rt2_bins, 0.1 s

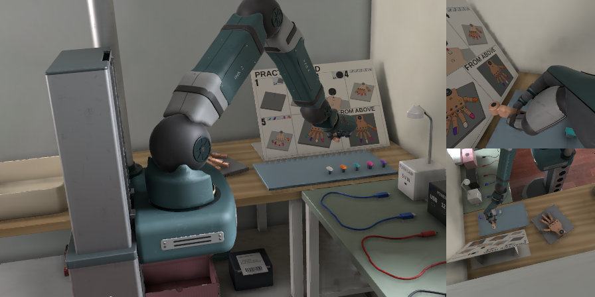R 563 499 89, 2 71 -70, 100 -2 1, 3, tips 15 33 124, 16 57 126, 7 44 63. Base. Camera -8 -949 591, 15 93 -32, 98 -17 -6

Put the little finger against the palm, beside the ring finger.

0 136 128 132 125 127 128 255 128 128 128 128 128 128 128 128 128 128 128 128
